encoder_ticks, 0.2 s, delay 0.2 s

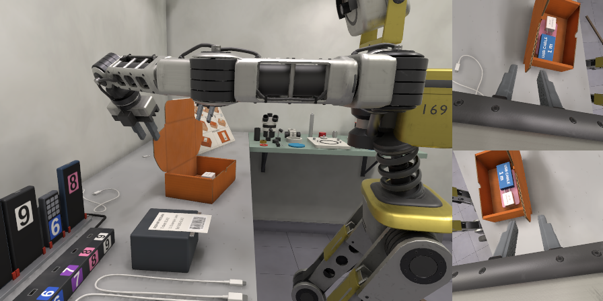R joints 86 39 -74 39 116 -95 -84, 580 -290 208, 0 62 -79, 100 -4 -3, 34. L joints 89 21 -85 44 123 -82 -72, 597 90 207, -5 -61 -79, -100 5 3, 34. Torso joints 387. Base. Camera 179 787 354, 27 -94 -23, -96 -28 2
3024,2491,1204,2494,3367,967,1091,34,3064,2285,1081,2544,3442,1120,1234,34,387,0,0,2048

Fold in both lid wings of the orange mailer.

2993,2502,1211,2545,3366,1007,1109,34,3044,2278,1080,2564,3431,1150,1246,34,387,0,0,2048
